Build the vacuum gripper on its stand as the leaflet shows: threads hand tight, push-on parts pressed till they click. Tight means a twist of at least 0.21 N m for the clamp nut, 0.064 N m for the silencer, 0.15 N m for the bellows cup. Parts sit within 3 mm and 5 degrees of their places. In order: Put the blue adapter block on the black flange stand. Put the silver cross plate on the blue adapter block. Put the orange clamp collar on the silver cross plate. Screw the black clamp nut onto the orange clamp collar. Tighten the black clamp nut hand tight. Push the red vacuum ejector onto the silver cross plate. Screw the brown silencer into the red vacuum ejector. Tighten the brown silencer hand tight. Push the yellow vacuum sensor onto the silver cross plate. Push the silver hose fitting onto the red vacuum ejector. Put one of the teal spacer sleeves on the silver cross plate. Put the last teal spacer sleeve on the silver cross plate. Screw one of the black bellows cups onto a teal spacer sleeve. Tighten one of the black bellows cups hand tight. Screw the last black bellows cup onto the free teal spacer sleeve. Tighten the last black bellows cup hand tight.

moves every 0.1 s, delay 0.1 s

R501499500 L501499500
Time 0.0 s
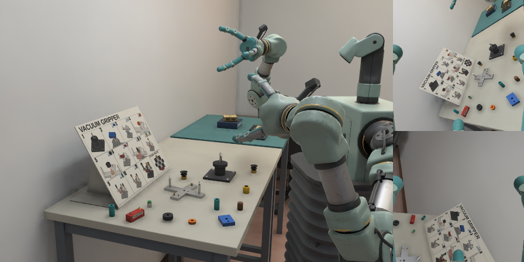C513 R527504581421507440439488579142t500418647i571541647m429541647e570554660 L535535461477510597595526520142t500582647i571459647m429459647e580592404

R501496500 L501496500
R501489500e499492499 L501489500e499490500
R502480500e499482499 L502480500e498481500
R502471500e498474499 L502471500e498473500
R502469501e498472499 L502469501e498471500
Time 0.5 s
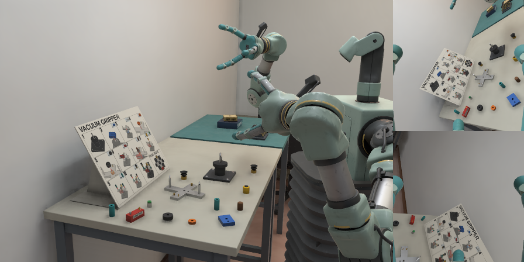C513 R527500581421507440439488578142t500418647i571541647m429541647e570549659 L535531461477510597595525520142t500582647i571459647m429459647e579587404

R502470501e498473499 L501470501e498472500
R501474501e499477500 L501474501e499475501
R501481500e501482501 L501481500e502481501
hold
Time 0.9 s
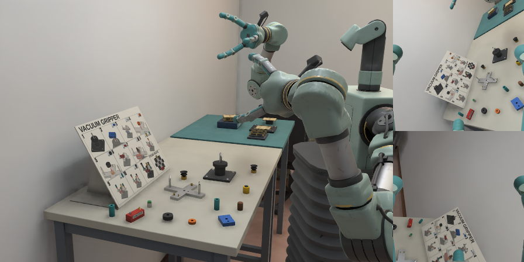C513 R527492581421507440439488578142t500418647i571541647m429541647e570543659 L535523461477510597595525520142t500582647i571459647m429459647e579580404

hold
hold
hold
hold
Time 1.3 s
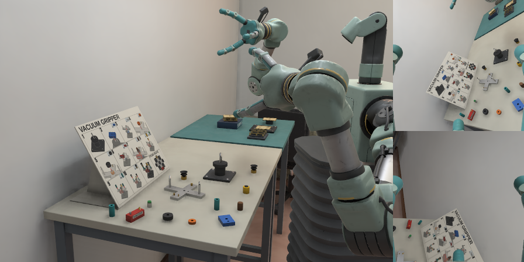C513 R527489581421507440439488579142t500418647i571541647m429541647e570540660 L535520461477510597595525520142t500582647i571459647m429459647e580577404

hold
L500506506497500497500t500497500i497502500m503502500
L498515514493499494500t500488500i490506500m510506500
L495529524487498489500t500488500i490506500m510506500
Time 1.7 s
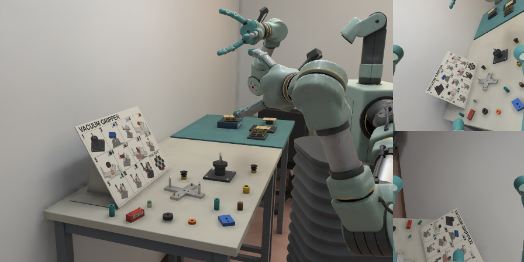C513 R527489581421507440439488579142t500418647i571541647m429541647e570540660 L535521462477512597595524520142t500580647i569460647m431460647e580577404

L493539532482497485500t500490500i490505500m510505500
L491546537479496482500t500494500i490505500m510505500
L490550540478495481500t500495500i490506500m510506500e488489504
L490551541477494481500t500495500i491506500m509506500e481488509
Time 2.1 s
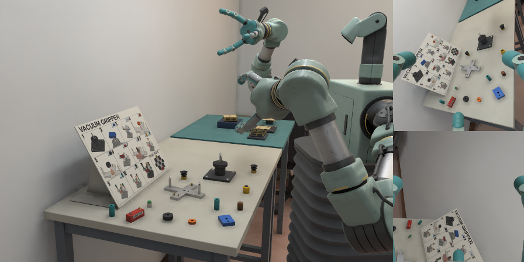C513 R527489581421507440439488579142t500418647i571541647m429541647e570540660 L532535472478534591597512519114t500566647i555468647m445468647e580575403

L489551542477493481500t500494500i491506500m509506500
L490552541477492482500t500493500i490506500m510506500
L490552540477491482500t500492500i490505500m510505500
L491554538476490483500t500491500i490506500m510506500
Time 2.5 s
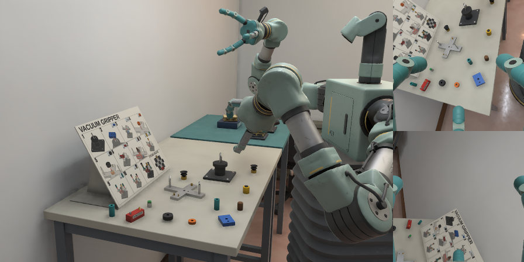C513 R527489581421507440439488579142t500418647i571541647m429541647e571540660 L528556487482564575596495527087t500557647i542476647m458476647e571570408

L491555537476489484500t500491500i490506500m510506500e465491529
L491557535476489485500t500491500i495503500m505503500e465494532
L492558533476488486500t500490500i495502500m504502500e466496535
L493559529476487487500t500488500e468497537
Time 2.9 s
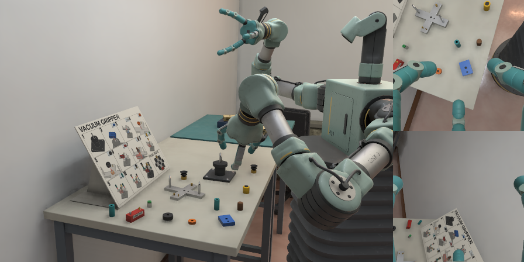C513 R527489581420507440439488579142t500418647i571541647m429541647e571540660 L525573497487582556591487539069t500547647i534480647m466480647e562568415

L494561526475487488500t500494498i489506497m511506497e470498538
L496563522475486489500t500497500i499501500m501501500e472501541
L496564519475486490500t500498500e475503540
L498564514475486492500e478502538
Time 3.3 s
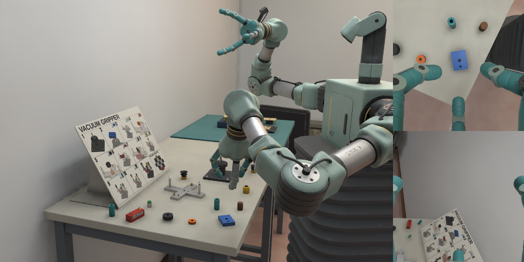C513 R527489581421507440439488579142t500418647i571541647m429541647e571540660 L523597505495597525581489558056t500539647i530483646m470483646e550567431

L498561510477487493500e481501536
L500551505482490495500e486501529
L500538502488493497500e492502518
L501521500494497499500
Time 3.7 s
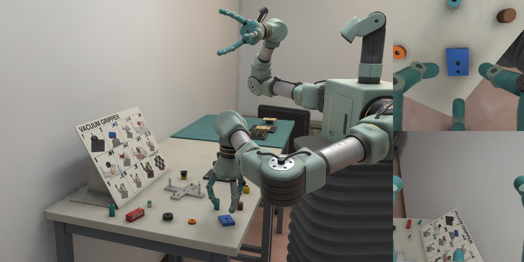C513 R527489582421507440439488579142t500418647i571541647m429541647e571540660 L522615508500600502572498569058t500537647i531482647m468482647e545568441

hold
hold
hold
L501499500
hold
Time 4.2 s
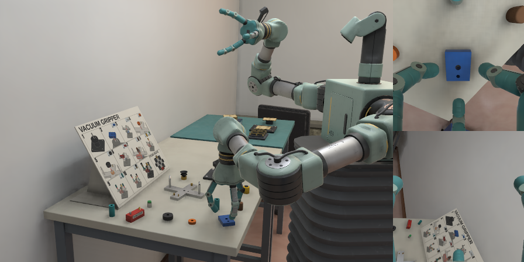C513 R527489581421507440439488579142t500418647i571541647m429541647e571540660 L523618508500600500572500570058t500537647i531482647m468482647e545568441

hold
L501499499
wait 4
L502498498
hold
hold
hold
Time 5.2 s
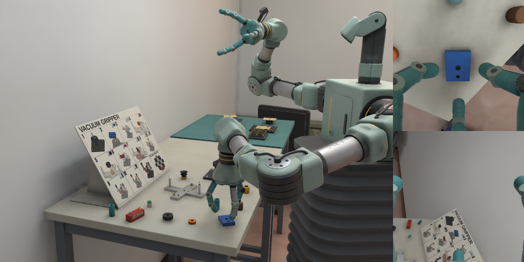C513 R527489582421507440439488579142t500418647i571541647m429541647e571540660 L523618507500600500572500570058t500537647i531482647m468482647e545568441

L501505498
L501512498
L501519498
L501520498e502505499
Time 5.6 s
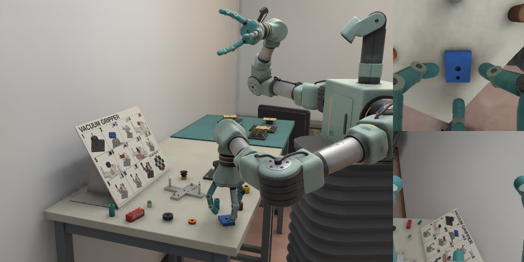C513 R527489582421507440439488579142t500418647i571541647m429541647e571540660 L523620507500600500572500570058t500537647i531482647m468482647e545569441

L501518499
L501513499499500501500
hold
hold
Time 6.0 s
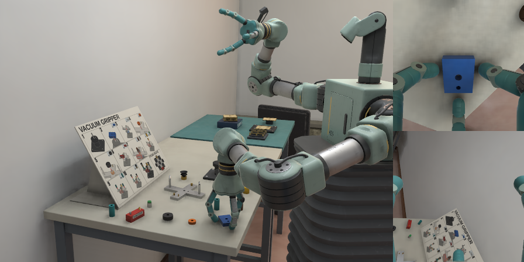C513 R527489581421507440439488579142t500418647i571541647m429541647e571540660 L522626507500600500572500570057t500537647i531482647m468482647e546571441

hold
Li501499500
Lm500499500
Li502499500
Lt500495500i496502500m505502500
hold
Lt500495500
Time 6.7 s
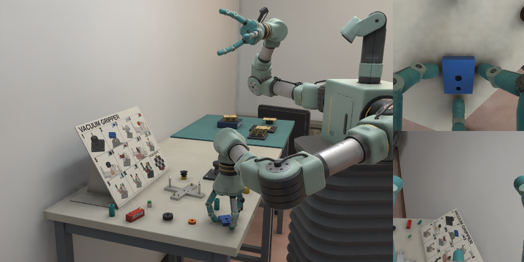C513 R527489582421507440439488579142t500418647i571541647m429541647e571540660 L523626507500600499572501570052t500534647i529483646m470483647e546570441

Lt500495500i496503500m504503500
Lt500495500i496502500m504503500
Lt500495500i496502500m504503500
Lt500495500i496502500m504502500
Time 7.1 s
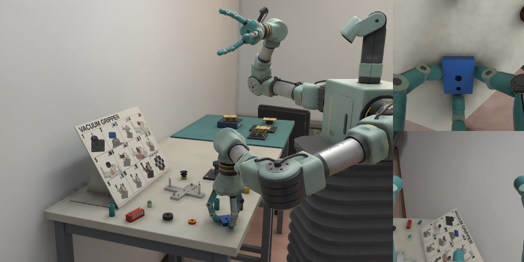C513 R527489582421507440439488579142t500418647i571541647m429541647e571540660 L523626507500600499572501570044t500530647i526485647m475486647e546570441

Lt500501500i501500500m505502500
Lt500501500m505502500
Lm504503500
Lm504503500
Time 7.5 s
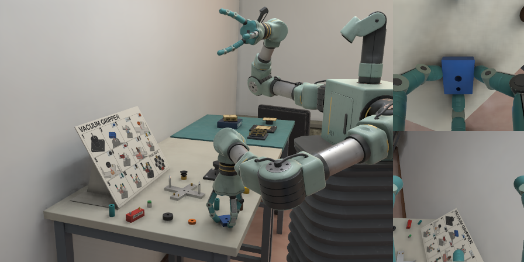C513 R527489582421507440439488579142t500418647i571541647m429541647e571540660 L523626507500600500572501570040t500530647i526484646m479488647e546571441

Lm504503500
Lt500498499i498501499m502501499
Lt500495498i494504498m505503497
Lt500491497i490506496m509505495
Lt500492498i491506497
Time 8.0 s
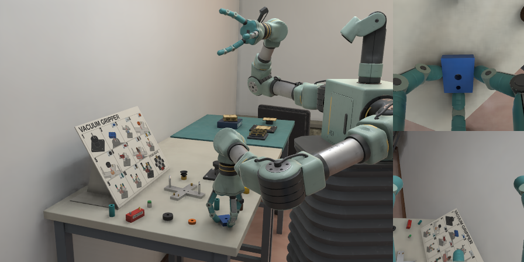C513 R527489582421507440439488579142t500418647i571541647m429541647e571540660 L523626507500600499572501570037t500529646i526485646m482490646e546571441

Lm507504497
hold
L501498498500497500500
L501494498500493500500
L501487498500484500500
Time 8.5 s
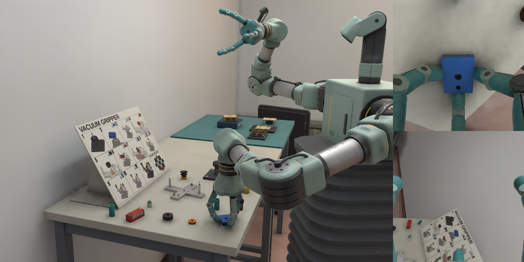C513 R527489582421507440439488579142t500418647i571541647m429541647e571540660 L523626507500600500571500571035t500528646i525485646m483490645e546571441

L500480499500474500500
L498474500500463500500e495488503
L496471500500455500500e495487503
L494469500500449500500e494483503
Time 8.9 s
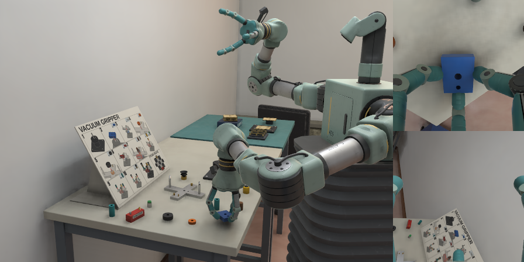C513 R527489581421507440439488579142t500418647i571541647m429541647e571540660 L522620507500600500546500589035t500528646i525485646m484490645e545568441

L491469500500447501500e494484505
L489470500500446501500e494481504
L488470500500446500500i492506497m505503498e494482505
L487471500500446500500e494479505
